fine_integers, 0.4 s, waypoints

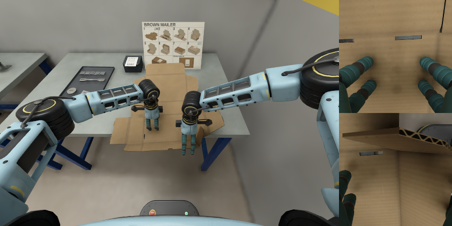R 413 -79 883, -2 0 -100, -100 -2 2, 112, tips 18 -66 131, 19 77 126, -19 79 125, -19 -66 131. L 503 77 867, 0 0 -100, 100 0 0, 60, tips 19 39 131, 19 -37 131, -19 -35 131, -19 41 131. Base. Head 0 52. Camera 121 -2 1434, 62 0 -79, 0 -100 0
41253,-7943,88332,22292,-21939,-319,11170,1837,-6603,13095,1857,7702,12558,-1857,7866,12486,-1857,-6599,13122,50283,7745,86712,22200,22227,1,5999,1873,3944,13108,1857,-3676,13108,-1857,-3516,13092,-1857,4090,13122,0,0,0,-11,9088

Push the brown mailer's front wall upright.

42261,-7755,85752,22287,-22125,-137,10713,1840,-6623,13088,1857,5700,13397,-1857,5501,13408,-1857,-6607,13144,50237,7804,85558,22256,22164,-38,6274,1774,3729,13209,1857,-4125,13206,-1857,-4034,13183,-1857,3805,13121,22,12,4,-7,9086
